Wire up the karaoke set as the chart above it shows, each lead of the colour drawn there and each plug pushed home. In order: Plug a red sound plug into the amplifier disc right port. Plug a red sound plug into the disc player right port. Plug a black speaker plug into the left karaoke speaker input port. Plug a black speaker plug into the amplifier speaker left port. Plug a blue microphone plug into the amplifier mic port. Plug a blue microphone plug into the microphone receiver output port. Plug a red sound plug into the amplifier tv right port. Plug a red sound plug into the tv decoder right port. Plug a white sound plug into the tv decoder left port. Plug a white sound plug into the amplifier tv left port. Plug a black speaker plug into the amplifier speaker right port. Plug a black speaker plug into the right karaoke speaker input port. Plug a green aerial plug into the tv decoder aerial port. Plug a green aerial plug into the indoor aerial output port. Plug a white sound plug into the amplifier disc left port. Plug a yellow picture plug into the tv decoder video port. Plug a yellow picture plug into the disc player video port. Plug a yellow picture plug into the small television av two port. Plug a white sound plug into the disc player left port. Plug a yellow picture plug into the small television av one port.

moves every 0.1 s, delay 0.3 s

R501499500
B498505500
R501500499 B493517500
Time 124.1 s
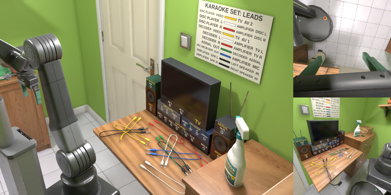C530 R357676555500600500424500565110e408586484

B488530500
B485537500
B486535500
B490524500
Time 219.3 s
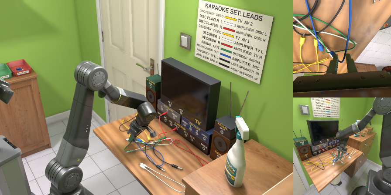C530 R475741557464590525443500418021e442621507

R499499500500500500500
hold
hold
hold
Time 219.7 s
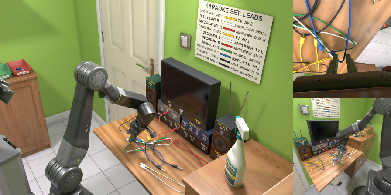C530 R475740557464590526443500418021e442621506

hold
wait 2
R500491498
R501481497
R501474495
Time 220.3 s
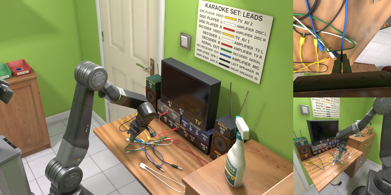C530 R475740557464590525443500418003e442621506

R502471495
R502473496
R502478497
R500488498
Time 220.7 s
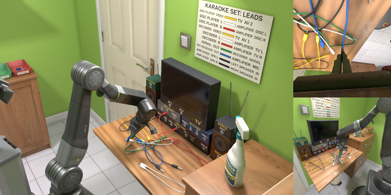C530 R476733556464590525443500418003e438619503

hold
hold
hold
hold
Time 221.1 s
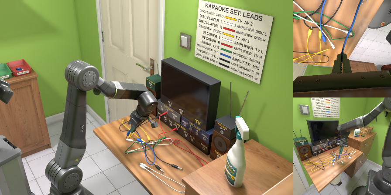C530 R477724555464590525443500418003e435617498

hold
hold
hold
hold
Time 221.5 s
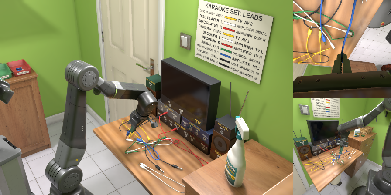C530 R477724555464590525443500418003e435617498

hold
hold
hold
hold
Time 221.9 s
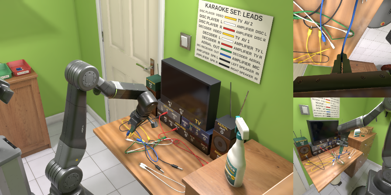C530 R477724555464590525443500418003e435617498

hold
hold
R494500504501502501500
R486502511502505503500
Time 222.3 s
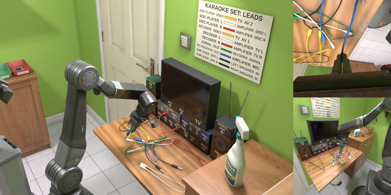C530 R477724555464590525443500418003e435617498

R477505519503507505500
R469508525505510506500
R466510528506511506500
R466511528507511506500
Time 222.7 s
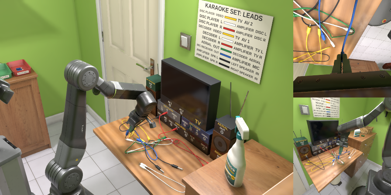C530 R474725558463589528440500420003e434617499

R468514529506510505500
R471516528505509505500
R475519525505507504500
R481521520504505503500
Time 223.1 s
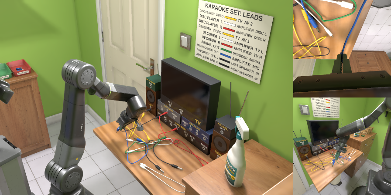C530 R460730570461582541428500431003e431617501

R491521509502503501500
R500519499
R504516492
R506516490
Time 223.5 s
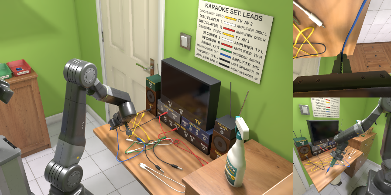C530 R449738581461577550421499439003e432619509

R506515491
R506515491
R505513492
R504511493500500500518
